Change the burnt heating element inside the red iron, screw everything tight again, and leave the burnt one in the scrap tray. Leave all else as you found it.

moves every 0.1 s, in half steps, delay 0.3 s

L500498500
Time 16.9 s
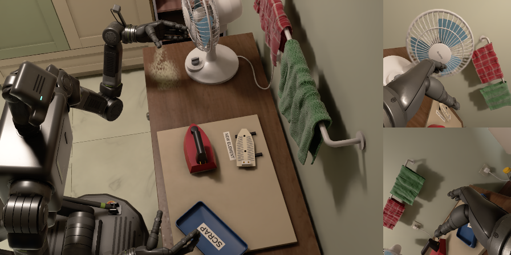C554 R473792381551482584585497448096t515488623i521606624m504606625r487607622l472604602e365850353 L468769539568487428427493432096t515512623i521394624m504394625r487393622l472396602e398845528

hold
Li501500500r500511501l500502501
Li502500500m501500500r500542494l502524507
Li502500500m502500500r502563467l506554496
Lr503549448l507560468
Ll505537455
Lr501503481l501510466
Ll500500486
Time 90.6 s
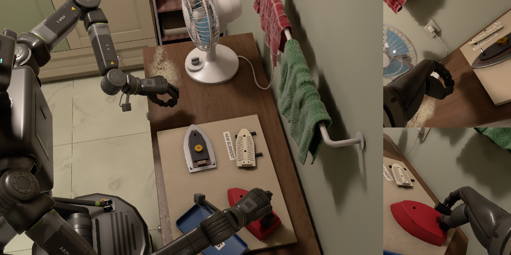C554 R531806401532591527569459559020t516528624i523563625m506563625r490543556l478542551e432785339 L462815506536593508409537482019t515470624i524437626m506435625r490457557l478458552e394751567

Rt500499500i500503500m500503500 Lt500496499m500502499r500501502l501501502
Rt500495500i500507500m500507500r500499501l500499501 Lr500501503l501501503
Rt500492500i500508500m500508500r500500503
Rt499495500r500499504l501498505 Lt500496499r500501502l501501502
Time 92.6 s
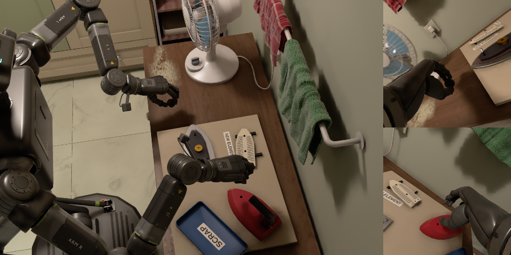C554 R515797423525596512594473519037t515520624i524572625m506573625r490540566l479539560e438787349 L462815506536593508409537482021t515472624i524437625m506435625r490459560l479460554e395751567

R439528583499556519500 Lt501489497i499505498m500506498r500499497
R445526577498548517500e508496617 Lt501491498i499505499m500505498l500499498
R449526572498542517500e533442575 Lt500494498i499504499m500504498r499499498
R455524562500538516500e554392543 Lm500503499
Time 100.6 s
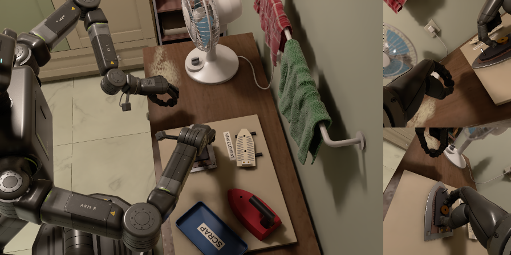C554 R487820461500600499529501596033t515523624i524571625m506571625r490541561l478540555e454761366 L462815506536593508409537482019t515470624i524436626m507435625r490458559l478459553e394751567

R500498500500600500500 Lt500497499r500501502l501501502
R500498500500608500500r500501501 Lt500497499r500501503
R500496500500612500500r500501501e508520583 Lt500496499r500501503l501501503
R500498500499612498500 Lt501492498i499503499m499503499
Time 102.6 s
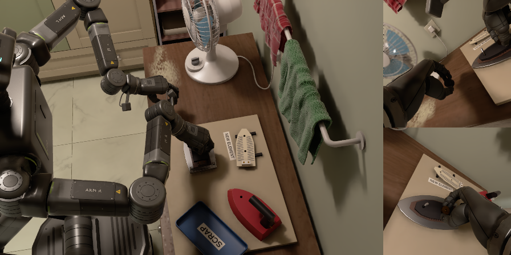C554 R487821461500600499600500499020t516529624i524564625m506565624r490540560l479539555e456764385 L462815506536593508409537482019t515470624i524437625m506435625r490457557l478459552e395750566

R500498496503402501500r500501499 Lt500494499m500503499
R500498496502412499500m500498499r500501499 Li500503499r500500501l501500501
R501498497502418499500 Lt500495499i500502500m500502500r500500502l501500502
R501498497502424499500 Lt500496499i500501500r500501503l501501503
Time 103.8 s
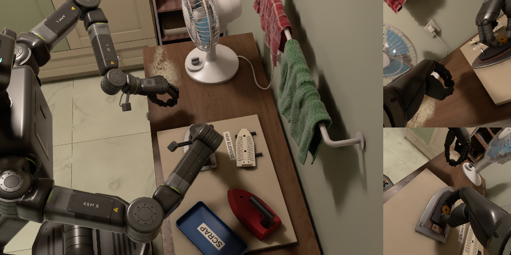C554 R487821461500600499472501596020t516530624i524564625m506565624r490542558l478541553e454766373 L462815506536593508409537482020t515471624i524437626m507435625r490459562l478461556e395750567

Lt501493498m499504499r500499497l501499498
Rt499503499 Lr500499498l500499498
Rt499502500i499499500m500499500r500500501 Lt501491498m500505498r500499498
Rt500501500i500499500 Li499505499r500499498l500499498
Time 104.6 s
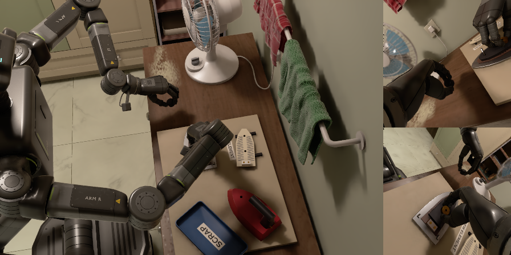C554 R487821461501600500449500586021t515529624i524564625m506565625r490542559l479541553e455767382 L462815506536593508409537482019t515470624i523437625m507436625r490458557l478459552e394750567

R498494497500582500500t500497500i500504500m500504500e494486432
R496494497503588501500t500495500i500505500r500500502l500499502 Lm499504499
R497494499503588501500m500502500r500500504l500499504 Lt500493498i499503499
R496496500503584501500r500499503e497486474
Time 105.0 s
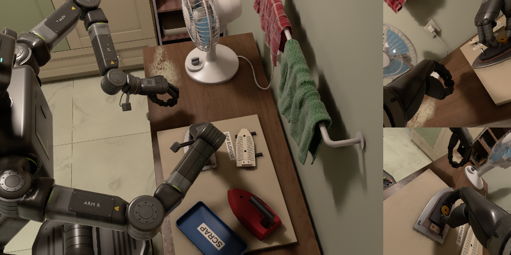C554 R487821461501600499479501598025t515527624i524567625m506568625r490542558l479541553e454767375 L462815506536593508409537482019t515470624i524437625m507436625r490457556l478458551e394750567

R497498499501582502500m500501501r500500502l500500503 Lt501494499
R499498498500584500500r500500502 Lt501493498r500500501l500500501
R500498500500586500500r500500502l500500502 Lt501491498i499504499r499500500
R498498501500594500500r500500502 Ll501500500
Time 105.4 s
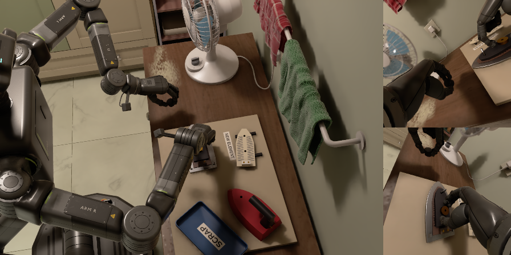C554 R487820461500600499537500593033t515523624i524571625m506571625r490541562l478540557e453763365 L462815506536593508409537482019t515470624i524437625m506435625r490457556l478458551e394750567

R500498500500604500500r500500502 Lt500491498r500500499l500500499
R500496500500610500500l501499501
R500498500500612500500r500499501e504520589
R499500498499612498500r500499501 Lt500493498i500503499
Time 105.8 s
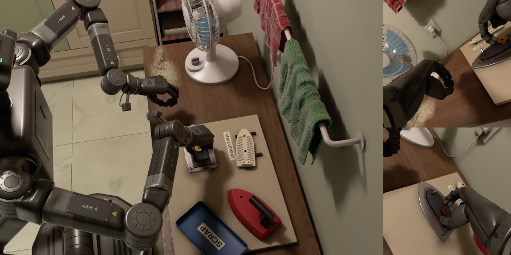C554 R487820461499600499584501554034t515522624i524571625m506571626r490541564l478540559e454765368 L462815506536593508409537482019t515470624i523437625m506436625r489457557l478458552e394750567

R499500498499612498500t500502500i499498500m500497500
R496502497498598501500t500505500i499496500m500494500e490516593 Lr500500501l501500501
R496502497498580501500i500496500e495492576
R498500497498550501500t500505500i500496500m500495500 Lt500492498i499504499
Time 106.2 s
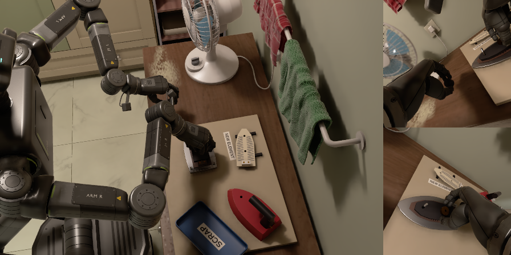C554 R487820461500600500598500481034t515522624i524571625m506571626r490540566l479539560e454770384 L462815506536593508409537482019t515470624i524437625m506436625r490457556l478458551e395751567

Rt500501500i500501500m500499500 Lt500491498m500505498r500499499
Rt501505499i500498500m500497499r500500499l500500499 Ll500500499
R498498497500498500500t500504499i500499500r500500497l500500497
R499498498500476500500t500504499i500498500
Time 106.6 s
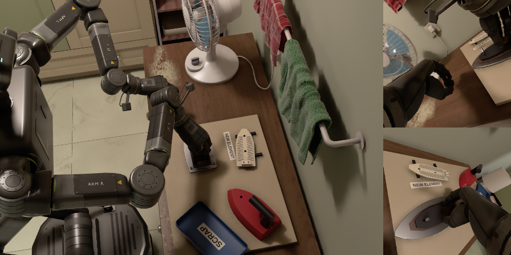C554 R487821462500600500579500438023t515528624i524566625m506565626r490540566l479539560e453771399 L462815506536593508409537481019t515470624i524437625m506436625r490457557l478458552e395751567

R499498498500448500500i500499500m500497499r500500497l501500497e510488456
R499498498500418500500r500501498l500501498
R498498497500400500500
R498498497500392500500 Lt500492498m500504498
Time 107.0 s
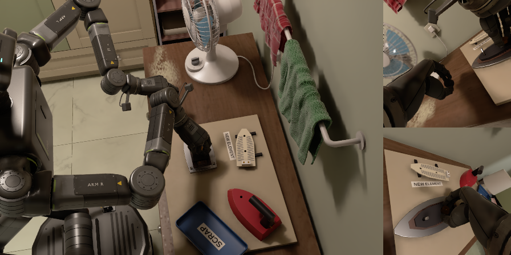C554 R487821461499600500584500446021t515529624i524565625m506564625r490540563l479539557e453771398 L462815506536593508409537482019t515470624i523437625m506436625r490457556l478458551e395751567

R499498498500390500500
R497498499501390502500
R497498499503390501500e493478426 Lt500491497m500505498
R497498499503398501500t500505499i500498499r499501499l500500499 Lt501490497
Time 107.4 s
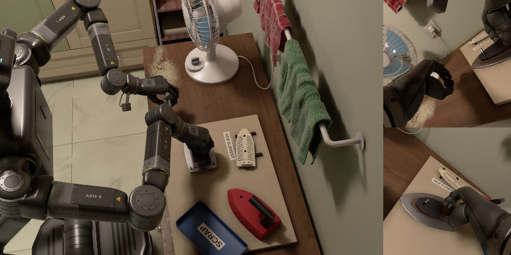C554 R487821461500600499599501511020t515529624i524565625m506563625r490541561l478540555e455767382 L462815506536593508409537482019t515470624i523437625m506436625r490457556l478458551e395751567

R497498499502406499500 Lt501489497i500505499
R497498499502414499500t500505499m500497499r500501498l500501498 Lt501486496i499506498m500507497
R500498500502418499500 Li499507498m500508497
R500498500500420500500t501505499i499498500r500500498
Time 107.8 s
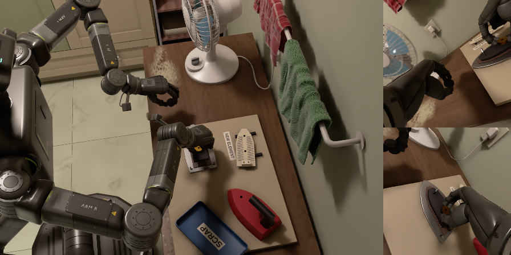C554 R487821461499600499567501574020t515529624i524565625m506564625r490541561l478540555e454763367 L462815506536593508409537482018t515470624i523437625m506436625r490457556l478458551e394750567

R497498499500418500500 Li499506499m500507498
R497498499500414500500
R497498499500414500500
R497500499500416500500 Lt501489497i499505498m500506497
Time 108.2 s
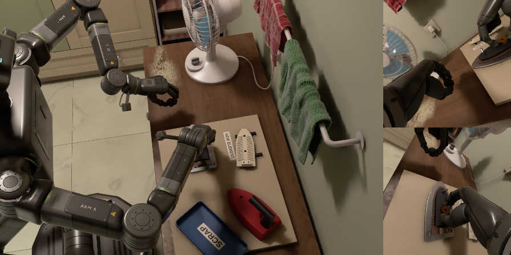C554 R487821461500600499517501599020t516529624i524565625m506563625r490542559l478541553e454762366 L462815506536593508409537482018t515470624i524437625m506436625r490457556l478458551e394750567

R497500499502426499500t500504499m500498499 Lt501491498i499504499m500505498
R497498499502454499500t500501500i500499500m500499500 Lt500493498i500503499m500504498
R496496497500486500500t500499500i500501500m500501500 Lt500492498
R498496497500524500500t500499500i500502500m500502500 Lm500504499
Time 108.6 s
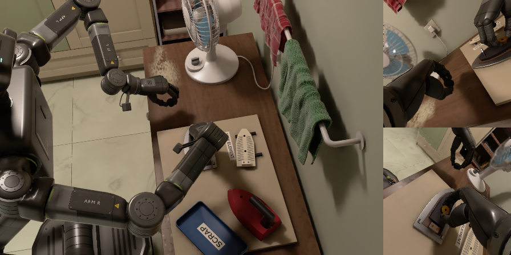C554 R487821461500600499460501592020t516529624i523565625m506563625r490542558l478541553e455766377 L462815506536593508409537482018t515470624i523437625m506436625r490457556l478458551e394750567

R498496497500554500500t500499500i500503500m500503500
R498496497500576500500t500498500i500503500m500503500
R499494498500586500500t500495500i500505500m500506500r500500501l500500501
R499494498502588499500r500498503e497470446
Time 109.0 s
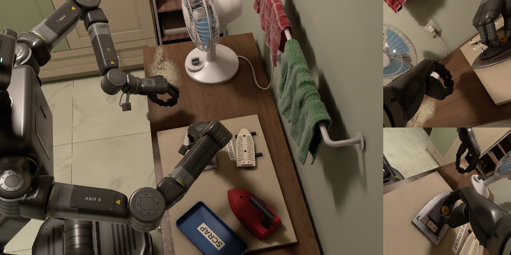C554 R487821461500600500458500591023t515527624i523566625m506564625r490542558l478541553e455767380 L462815506536593508409537482019t514470624i524437625m506435625r490457556l478458551e394750567

R497496499502584499500m500504500r500497504l500500502e498476464 Lt501493498
R497496499502580499500l501498503
R497498502501582502500r500500502l501498503 Li499502499r500501501l501500501
R500496500501584502500r500500502l501499503 Lt501492498i499503499m500505498
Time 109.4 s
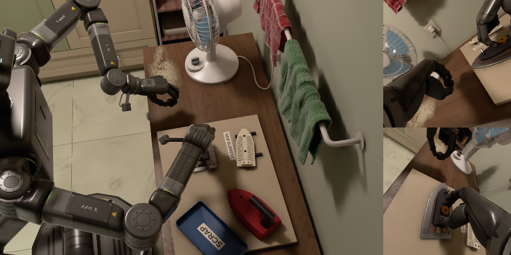C554 R487820461501600499515501599033t515523624i523571625m506570625r490540560l478541554e454764368 L462815506536593508409537482019t514470624i524437625m506435625r490457556l478458551e394750567

R500498500500588500500 Lt501490498i499504499m500506498
R499496498502596499500r500500502l500500502 Lt501487497i499506499m500507498r500499499
R498498501502606499500r500501501 Lm500507497l500500499
R500498500500612500500r500501501 Lt501489497m500506497
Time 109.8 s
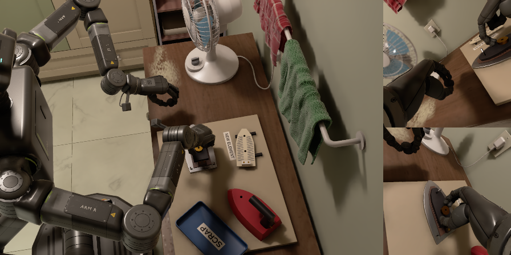C554 R487820461499600499566501575034t515522624i523572625m506571625r490539564l479539558e454763366 L462815506536593508409537482019t515470624i524437625m506435625r490458557l479459552e394750567

R500498500498612501500r500501501e505518596 Lt501492498i499504499m500505498
R499500498498610501500 Lt501494499i500502499m500504499
R499500498497608499500t500504500i500497500m500497500 Lt501496499m500503499r500501501l500500501
R496502497497594499500t500505500i500496500m500496500e490510588 Lt500497499i500501499m500502499r500501502l501501502
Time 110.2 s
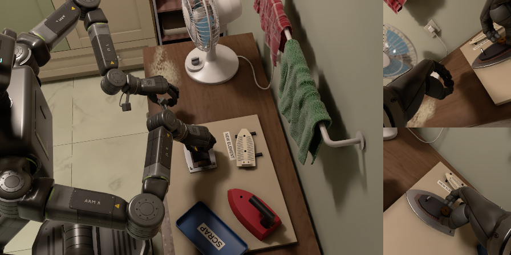C554 R487820461499600500599501513034t515522624i523572625m506571625r490540565l479539559e454768376 L462815506536593508409537482018t515470624i524437626m507436625r490457556l478458551e394750567

R495502496498574501500i500496500m500496500e493490568 Lr500501503l501501503
R498500497500540500500t500504500i500496500m500496500 Lt500495499r500501503
R498498497500514500500t500501500i501500500m499500500 Lt501491498i499504500m500504499r500501501
Rt500505499i500498500m500498500r500500498l500500499 Lt501486496i499506499m499507498r499500499l500500499
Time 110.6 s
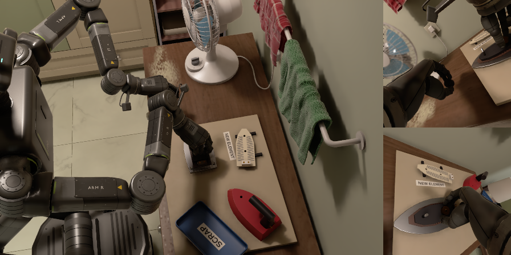C554 R487821461500600500585500447028t515526624i523569625m506568625r490540566l479539559e454771395 L462815506536593508409537481020t515471624i524437625m507435625r490458558l479459552e394751567

Rt500506498i500497499m500498499r500500497l501500497 Lt501485496i499507498r499499498l500499498
Rr500500497 Lt501489497i499505498m500506498r500499498
Rt500505499m500498500r500500497l501501497 Lt500493498i499503499m500504498r500499498l500499498
R499496498500482500500m500498500r500500497 Lt500495499m500503499l500500499
